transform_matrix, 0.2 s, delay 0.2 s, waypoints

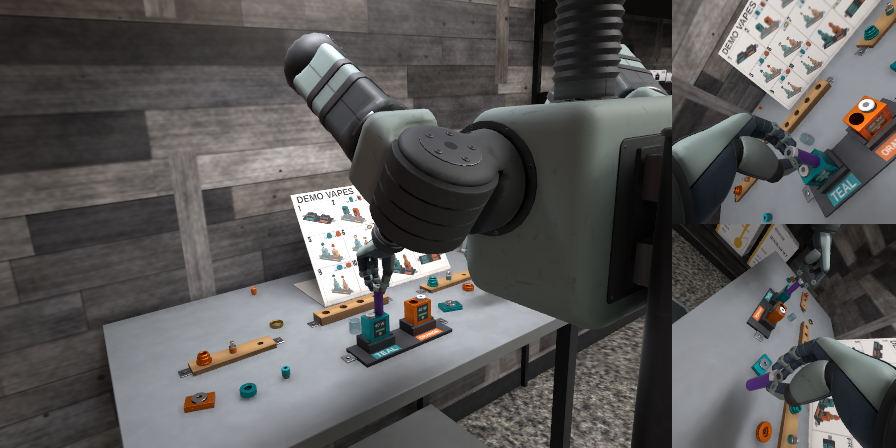R 416 -249 113, 1 0 -100, 26 97 0, 10, tips 13 28 104, 20 52 105, 6 51 105, -8 36 47. L 401 51 130, 4 1 -100, -100 -1 -4, 10, tips 13 -29 104, 21 -51 105, 6 -52 105, -8 -36 46. Base. Camera -240 497 451, 85 -48 -24, -50 -86 -7
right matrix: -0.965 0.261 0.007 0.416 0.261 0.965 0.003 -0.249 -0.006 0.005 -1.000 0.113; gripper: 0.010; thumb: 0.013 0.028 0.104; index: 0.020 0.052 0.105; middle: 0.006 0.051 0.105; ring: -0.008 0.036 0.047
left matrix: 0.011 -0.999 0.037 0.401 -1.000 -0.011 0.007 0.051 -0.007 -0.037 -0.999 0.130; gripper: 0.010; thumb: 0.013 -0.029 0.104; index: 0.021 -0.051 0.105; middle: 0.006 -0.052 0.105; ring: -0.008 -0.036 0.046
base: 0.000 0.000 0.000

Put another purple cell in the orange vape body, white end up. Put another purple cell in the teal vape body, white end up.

right matrix: -0.965 0.264 0.004 0.416 0.264 0.965 -0.002 -0.250 -0.004 -0.001 -1.000 0.113; gripper: 0.000; thumb: 0.015 0.046 0.097; index: 0.018 0.041 0.101; middle: 0.005 0.043 0.101
left matrix: 0.011 -0.999 0.034 0.400 -1.000 -0.011 0.004 0.051 -0.003 -0.034 -0.999 0.126; gripper: 0.000; thumb: 0.016 -0.047 0.097; index: 0.018 -0.041 0.101; middle: 0.005 -0.042 0.101; ring: -0.008 -0.035 0.047
